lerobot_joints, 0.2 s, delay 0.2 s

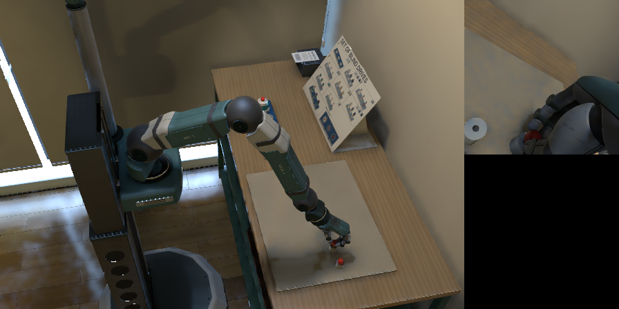R joints 24 54 100 -11 0, 612 -234 58, 0 0 -100, 91 -41 0, 9, tips 15 35 124, 24 60 125, 6 59 125. Torso joints 677. Base. Camera 120 -1072 1434, 13 68 -72, 98 -20 -1
{"j1.pos": 24.4, "j2.pos": 54.1, "j3.pos": 100.0, "j4.pos": -11.3, "j5.pos": 0.1, "grip.pos": 10, "thumb_x.pos": 15.4, "thumb_y.pos": 35.0, "thumb_z.pos": 124.4, "index_x.pos": 23.9, "index_y.pos": 59.9, "index_z.pos": 125.2, "middle_x.pos": 6.1, "middle_y.pos": 59.0, "middle_z.pos": 125.2, "t1.pos": 676.8, "forward.pos": 0.0, "left.pos": 0.0, "turn_left.pos": 0.0}

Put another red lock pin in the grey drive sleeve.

{"j1.pos": 21.4, "j2.pos": 46.2, "j3.pos": 106.1, "j4.pos": -9.5, "j5.pos": -0.1, "grip.pos": 0, "thumb_x.pos": 16.1, "thumb_y.pos": 46.1, "thumb_z.pos": 121.0, "index_x.pos": 22.8, "index_y.pos": 54.2, "index_z.pos": 123.5, "middle_x.pos": 5.8, "middle_y.pos": 52.5, "middle_z.pos": 122.4, "t1.pos": 676.8, "forward.pos": 0.0, "left.pos": 0.0, "turn_left.pos": 0.0}
